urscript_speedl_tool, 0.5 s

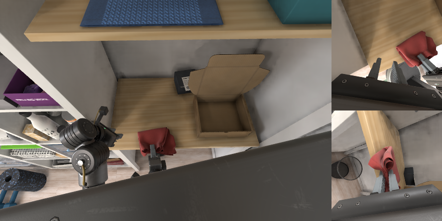R -59 719 198, -18 37 91, 0 -93 37, 12. L -208 631 239, 24 91 35, 83 0 -56, 32. Base. Head -13 60. Camera 740, 0 87 49, 100 0 0

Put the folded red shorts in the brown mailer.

speedl(in_tool([-0.002, 0.028, -0.004, 0.04, 0.03, 0.00]), a=5) # right
rq_move(241) # right
speedl(in_tool([0.000, 0.000, 0.000, 0.00, 0.00, 0.00]), a=5) # left
rq_move(182) # left
set_base([0.000, 0.000, 0.000])
set_head([0.00, 0.00])
